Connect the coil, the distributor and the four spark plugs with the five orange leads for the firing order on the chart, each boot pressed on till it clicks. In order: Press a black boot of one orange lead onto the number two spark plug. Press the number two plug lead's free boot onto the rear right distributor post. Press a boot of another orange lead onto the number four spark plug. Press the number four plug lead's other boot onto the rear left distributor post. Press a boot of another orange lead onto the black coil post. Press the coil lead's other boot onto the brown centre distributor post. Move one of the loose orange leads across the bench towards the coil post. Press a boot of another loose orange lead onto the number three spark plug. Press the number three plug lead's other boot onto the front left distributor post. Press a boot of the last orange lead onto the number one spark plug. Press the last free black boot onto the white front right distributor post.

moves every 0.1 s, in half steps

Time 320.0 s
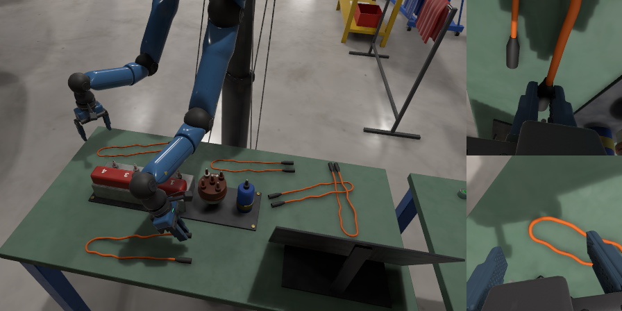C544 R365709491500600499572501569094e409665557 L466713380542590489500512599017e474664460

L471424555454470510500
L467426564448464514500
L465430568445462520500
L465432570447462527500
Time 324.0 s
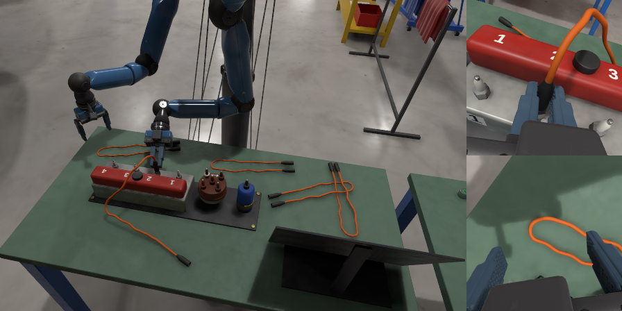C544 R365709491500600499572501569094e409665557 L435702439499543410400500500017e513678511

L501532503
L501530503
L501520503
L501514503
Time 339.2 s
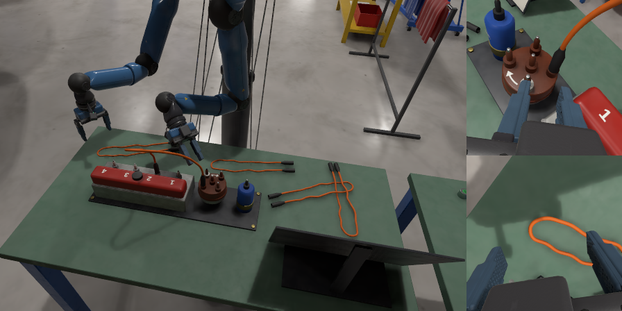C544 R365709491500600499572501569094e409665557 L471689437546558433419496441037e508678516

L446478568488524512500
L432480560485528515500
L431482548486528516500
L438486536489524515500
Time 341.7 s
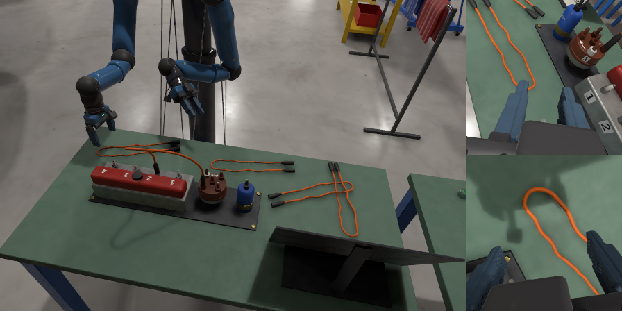C544 R375709485501600499528501596094e381665564 L469684495556552436437476426037e499677577

B501446568
B501450562
B500455556
B500462548
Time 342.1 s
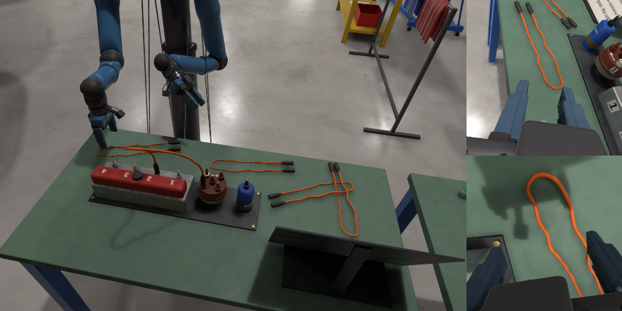C544 R380709483501600499509501600094e370665562 L470684512568552448453476415037e483677598

B500468540
B499475532
B499482523
B500490512
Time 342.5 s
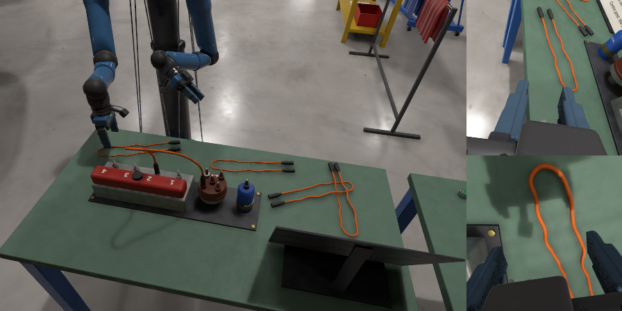C544 R382709483501600499498501600094e364665560 L469684521573552455462476411037e473677608

hold
hold
hold
hold
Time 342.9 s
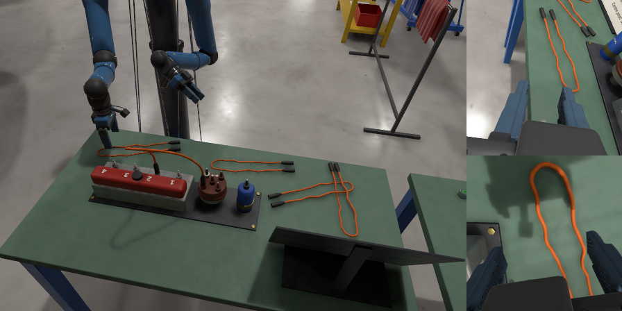C544 R383709483501600499498501600094e364665560 L469684521573552456462476410037e472677608

hold
hold
R509500504500498496486 L499500497505504498500
R523500508500496489464 L500502489513508495500
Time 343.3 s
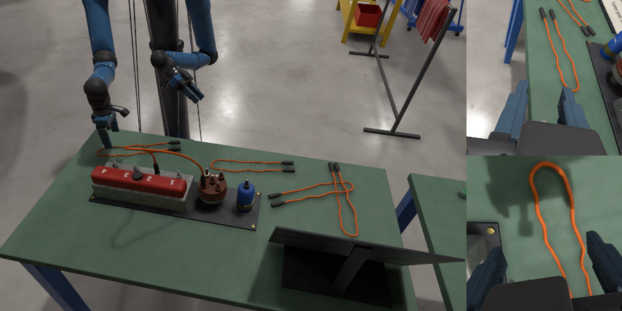C544 R383709483502600499497501600094e364665561 L469684521573552456461478410037e472677608

R540500513501492483500 L502506481522512490500
R557500519502488475460 L502508475532518486500
R576500527505486465469 L501510468543526482500
R588498533503486458481 L500510461551532479500
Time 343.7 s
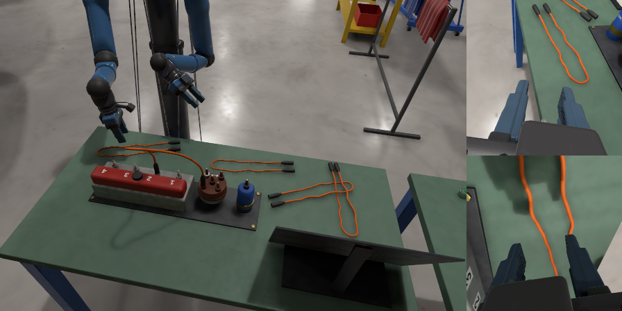C544 R396709488521598502489500599041e364666563 L470686515572555459448505415037e467678604

R598496535503488453500 L499512458556536477500
R604496537507490450500 L500512456558538478500
R607496539508494449500 L500512456557540479500
R609496540508498447500 L501512454556540481500
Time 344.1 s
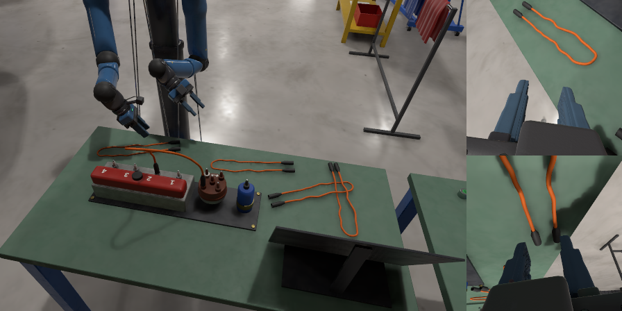C544 R418708496554583509482502598037e364669567 L470689506571561464431547444037e461680595

R599500538509500451500 L500514456556540481500
R585504531508502458500 L500514456556542481500
R566516523508504468500 L500512456556544483500
R545524516505504478500 L500512456555544485500
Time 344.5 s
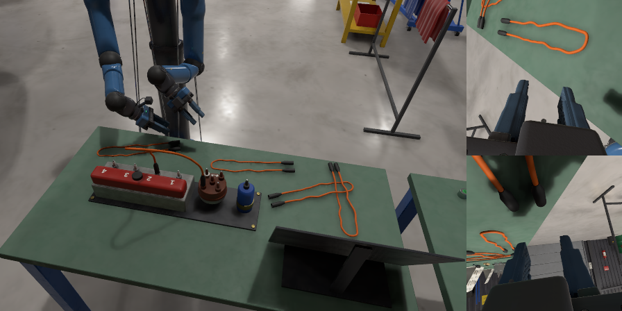C544 R437710503577562513484500599037e365670571 L470692495568566470429570494037e456680584

R525530509504502486500 L501512454552544486500
R511530505 L501512454551546488500
R504522502 L498512455553548489500
R500514500 L498512455553548489500
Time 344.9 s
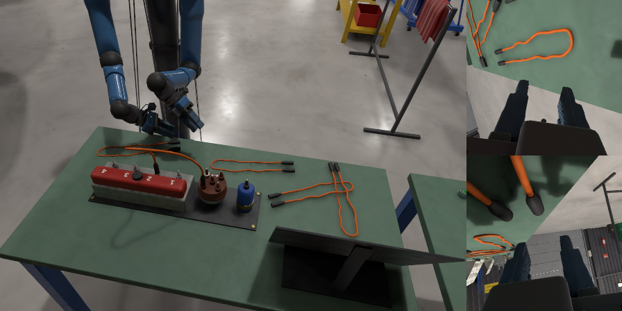C544 R441716504581557513484500599037e366670571 L470695485565571474443568546037e453678573

L499512453552550490500
L501512454552552490500
R500500500 L501514454550552491500
L500514452549554493500
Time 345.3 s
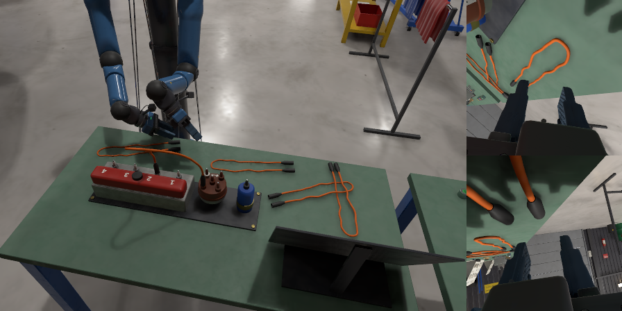C544 R440716504581557513485500599037e366670571 L470698475561576480474544586037e452675562

L499512453549554493500
L500512456546552494500
L499510462538544497500
L500506470529536498500
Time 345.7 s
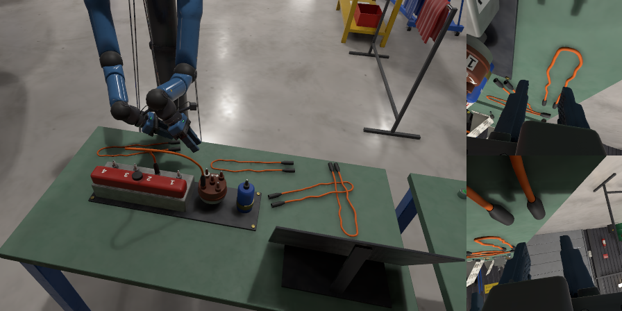C544 R440717504581557513485500599037e366670571 L470701465557580485511511599037e451671551

L498504479521526498500
L499502488513516499500
L500500496
L500500500500502500500
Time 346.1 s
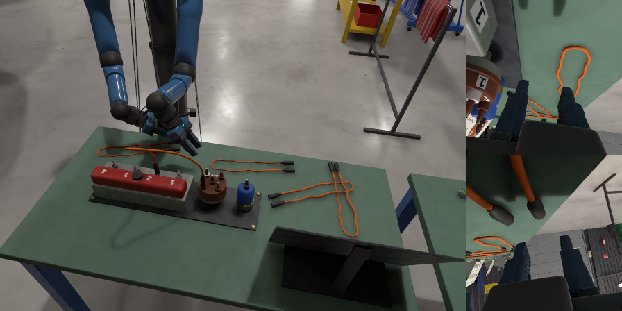C544 R440717504581557513484500599037e366670571 L470702462556582486524500597037e451669547

hold
hold
R502508501498500499500
R506520501498500499497
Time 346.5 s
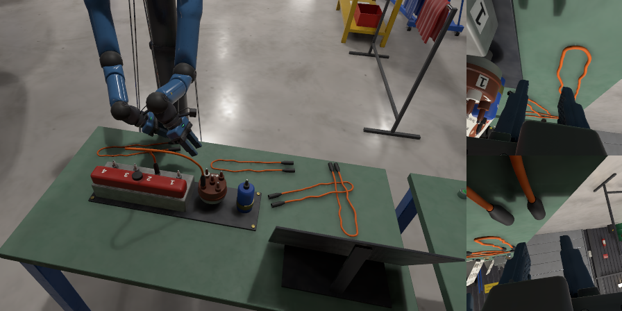C544 R441717504581557513485500599037e366670571 L470702462556582486525500597037e451669548

R509534500
R511540500
R508538501500500500500
R503530499
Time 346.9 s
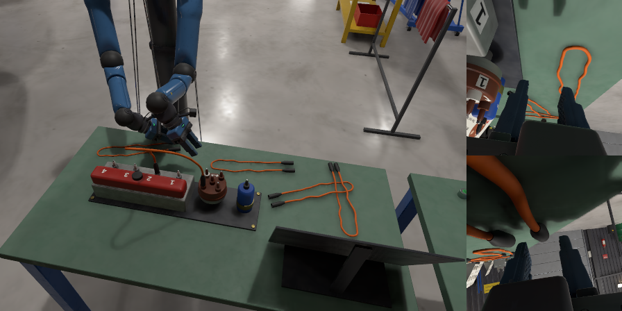C544 R443725504581557513484500599034e368669568 L470702462556582486525500597037e451669548

R500520500
R499512502500500500466
R500506500
hold
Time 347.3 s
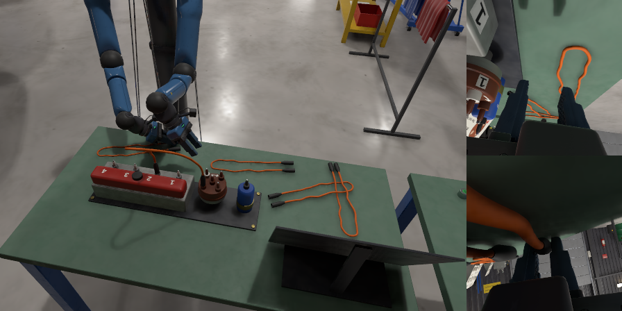C544 R443728504581557513484500599017e368668567 L470702462556582486525500597037e451669548

hold
R500500500
R500490500
R498478504
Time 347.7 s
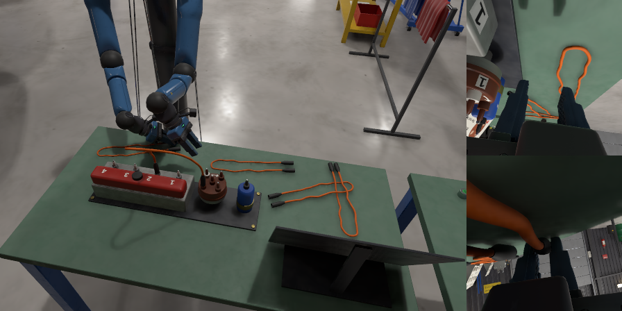C544 R443728504581557513484500599017e368668568 L470702462556582486525500597037e451669548

R490462517 L492500508
R481450533 L482504521
R469448556 L469508536
R459452578 L456512550
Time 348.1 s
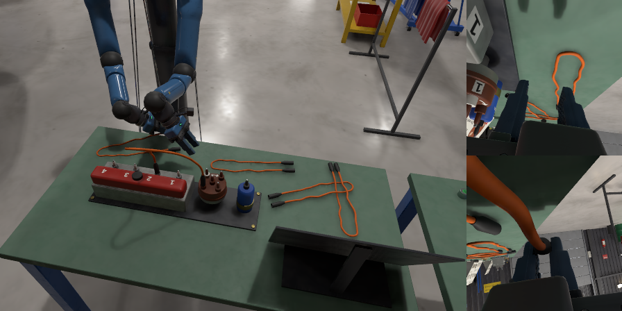C544 R439718511581557512484501599017e364674578 L466703466556582486525500597037e450671551

R450456592 L444516563
R448460597 L438518571
R447462599 L434520574
R448462597 L435522572501498503500
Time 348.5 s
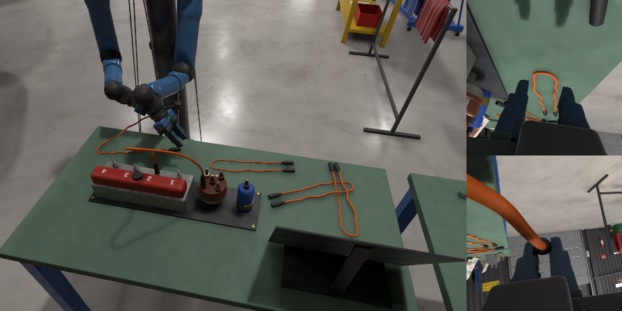C544 R427709532581557512485501599017e355679601 L452707481556582485525500597037e448675563

R453464591 L443526564
R458468580 L451528555
R470478559 L463530538
R482488536 L477528523
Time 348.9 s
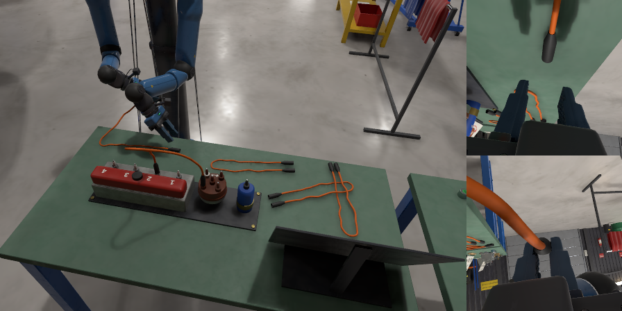C544 R418702549581557512485501599017e350679618 L441713493555582486524500597037e447677570

R491494516 L489524510
L497516503
L500508500500500500500
hold
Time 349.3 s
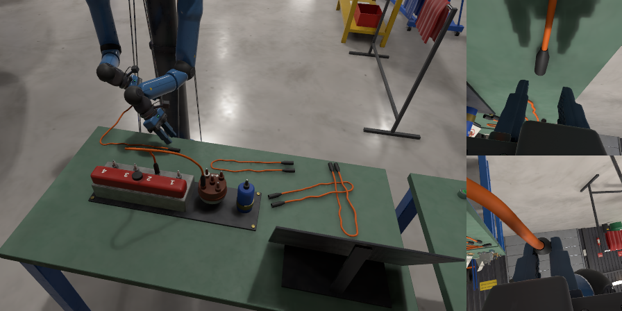C544 R416701551581557513484500599017e350679620 L440717494555582486524500597037e447677571

hold
hold
hold
L503510497
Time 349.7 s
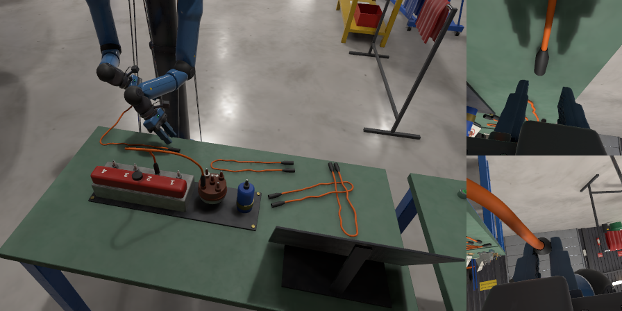C544 R416701551581557513484500599017e350679620 L440717494555582486524500597037e447677571

L508520492500498500497
L513534490
L515542487500498500500
L511540490
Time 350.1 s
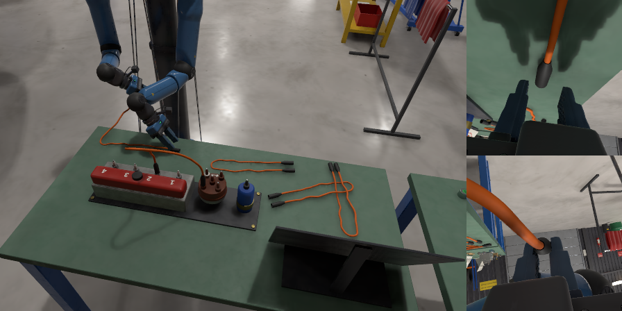C544 R416701551581557513484500599017e350679620 L443724492556582487523500597037e448677570

L504532495
L501520498
L500512500
hold
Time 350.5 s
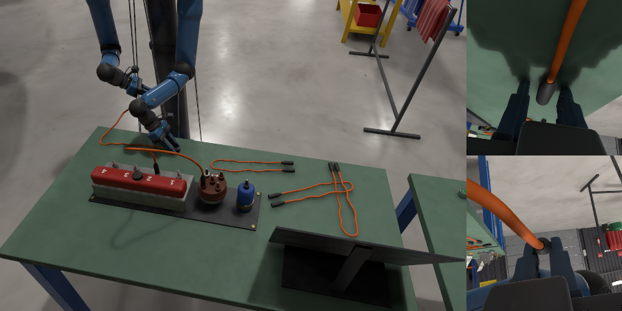C544 R416701551581557513484500599017e350679620 L443729491556582487523500597034e448677569

hold
L500502500500500500467
hold
hold
hold
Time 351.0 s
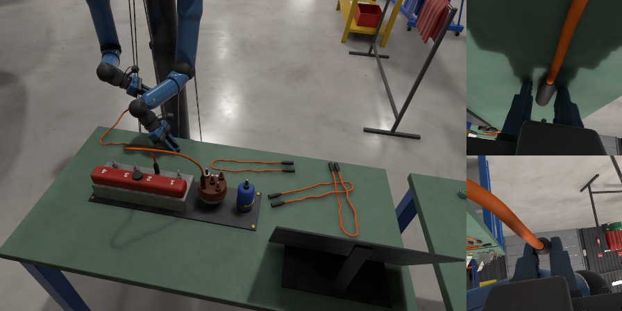C544 R416701551581557513484500599017e350679620 L443729491556582487523500597020e447677569

hold
hold
hold
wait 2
R499496493495498502500 L502492501
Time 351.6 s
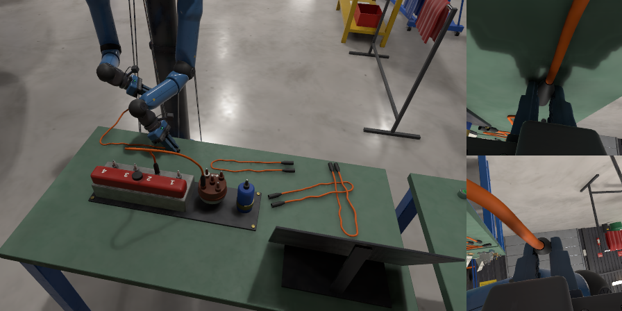C544 R416701551581557513484500599017e350679620 L443729491556582487523500597016e448677569

R498492486489494506500 L502480501497500501500
R496486474482490512500 L503462497496502505500
R493480462474486515500 L507448494493500506500
R489476451465480519500 L516436488490494513500
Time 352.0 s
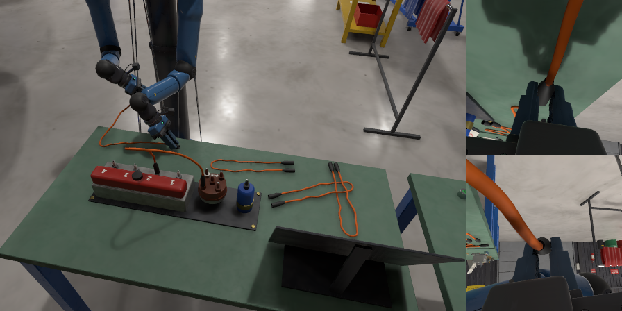C544 R415699545576564510476513596017e351680614 L444722491553583484523504597016e449677571

R487470440458474525500 L527430479488486523500
R486468433456472526500 L541428468485478535500
R485468430456472526500 L554432458483470543500
R487470431456474526500 L562436453481464548500
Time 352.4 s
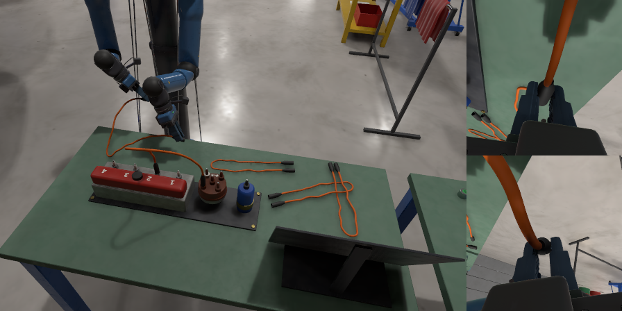C544 R412692531561579500453536580017e355679600 L452706484534592481504519598016e452677569

R486470433457474529500 L567438449480460550500
R484472432457474529500 L567440447480460550500
R485472430458474530500 L569440448481460553500
R484474432462474531500 L569444448484458552500
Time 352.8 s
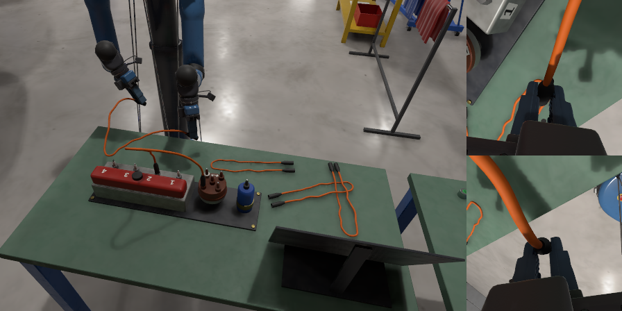C544 R409686515545588483430546554017e360677588 L468693472503596472465527589016e460675559

R484474432464472532500 L570446446485458553500
R484476432468472534500 L572446442484460552500
R484476432470474537500 L572446440484462552500
R484478432476476540500 L568452440483464549500
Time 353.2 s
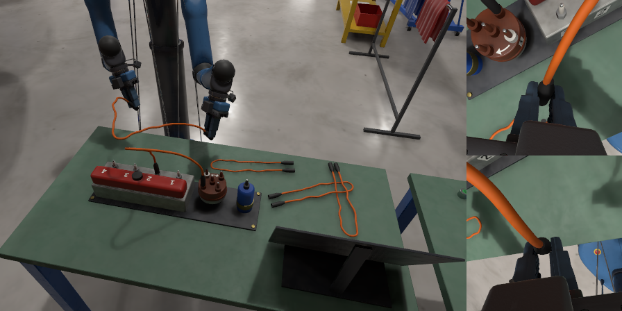C544 R406680500526591468410535526017e365673578 L484681460477587458430515570016e473669550

R484480434478476539500 L563460438480468546500
R484484434482478536500 L548474432479474537500
R483490431484482532500 L530488423479480528500
R481500424486486527500 L509504416482488521500
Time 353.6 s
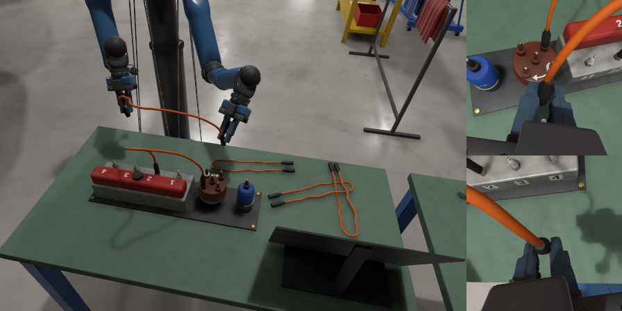C544 R402677484507591458401511507017e371668569 L495675445463571439415501553016e482665545

R481512419487490520500 L493516412485494513500
R479524414485494513500 L483524411486498507500
R479534414487498505500 L480530417487500505500
R482538418487500501500 L484532434489500504500
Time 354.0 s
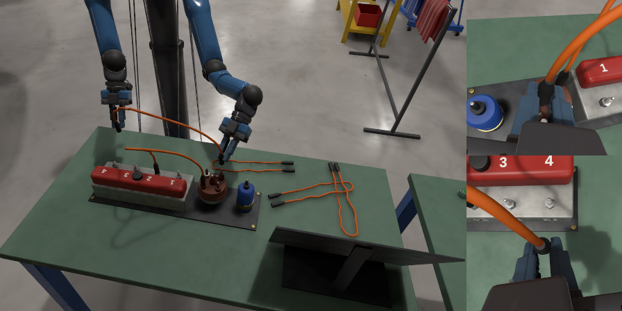C544 R398682465499587450400499501017e371664562 L494679425459561432414499551016e484658537

R483540420487500501500 L485534450493500501500
R487540435489500500500 L490532469496500500500
R489538451490502498500 L493528486
R493536471 L494520495
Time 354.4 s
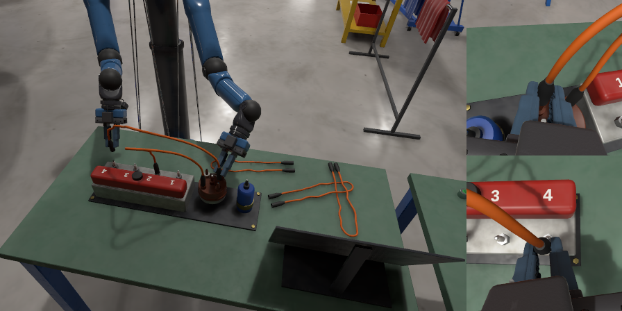C544 R395691450498583444400499501017e371661557 L492686417459557429414500550016e484655532

R497530488 L496512500
R497520497
R498512499
R500506500498500499500
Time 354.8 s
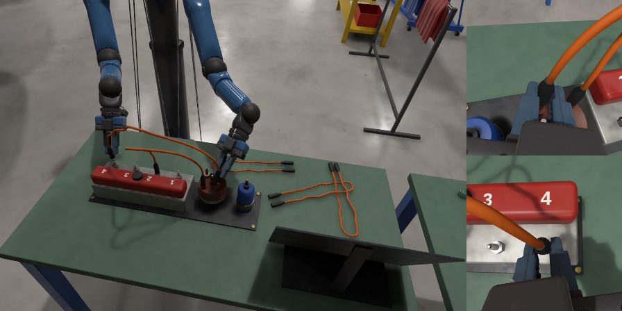C544 R395696448499582443400499501017e370661557 L492688417459558429414500551016e484655532

hold
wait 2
L499500502
hold
L499500502499500502500
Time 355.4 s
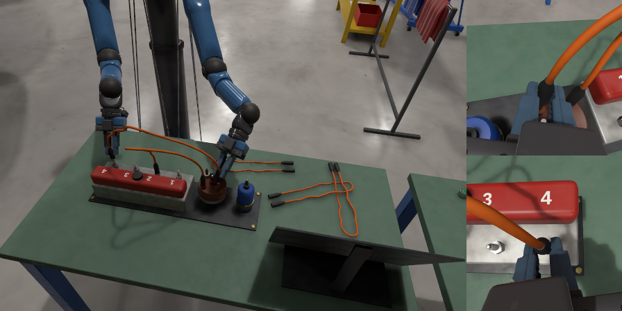C544 R395696448499582442400499501017e370661557 L492688417459558430414500551016e484655532

hold
hold
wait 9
R499502502503500499500 L500502500501500498500
R499508502 L500506500503500497500
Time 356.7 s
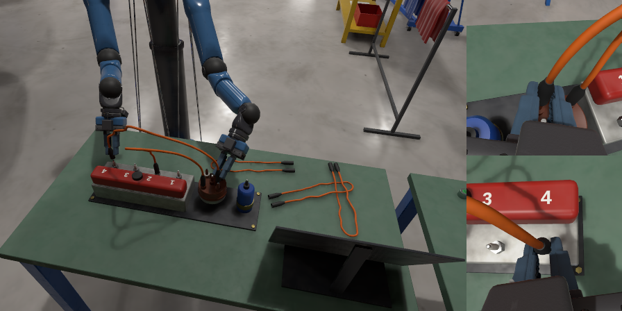C544 R395696448499582443400500501017e370661557 L492688417459558430414500551016e484655532

R500512500503500499500 L500510500505500498500
R500518500503500499500 L500516500505500498500
R500526500 L500524500
R500532500 L500530500
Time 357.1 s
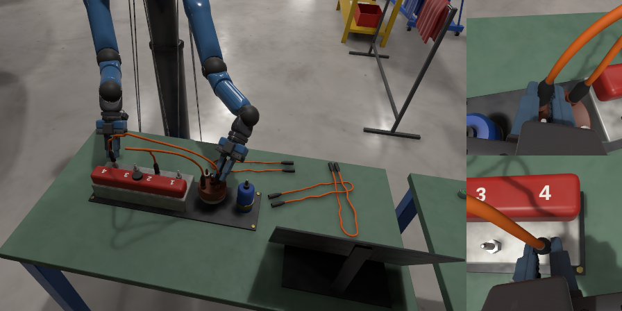C544 R395700448499583444400500501017e370661556 L491692417459561432414500551016e484654531

R499536502 L500534500
R499536502 L501536503
R499536502502500501500 L500534500
R499534502 L500534500
